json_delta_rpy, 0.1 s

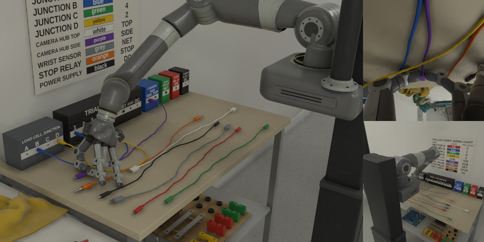R 596 412 8, 2 50 -86, -99 15 6, 9, tips 0 -19 158, 30 124 157, 0 13 161, -30 117 163. Base. Camera -388 1323 761, 52 -76 -40, -82 -58 3

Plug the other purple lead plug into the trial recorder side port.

{"arm": {"position": {"x": -0.9, "y": 0.0, "z": 1.8}, "grip": 0.00, "index": {"index_x": 0.0, "index_y": -1.0, "index_z": 0.7}, "ring": {"ring_x": 0.0, "ring_y": -2.5, "ring_z": 0.9}}}
